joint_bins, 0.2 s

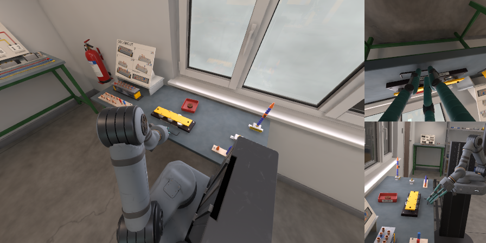R joints -82 135 29 133 36 -32 -28, 314 -256 23, 22 -65 -72, 77 58 -28, 23. Torso joints 628. Base. Head -59 49. Camera -21 102 669, 34 -56 -75, -86 -51 0

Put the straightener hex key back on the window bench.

153 126 118 111 106 192 102 47 128 128 128 128 128 128
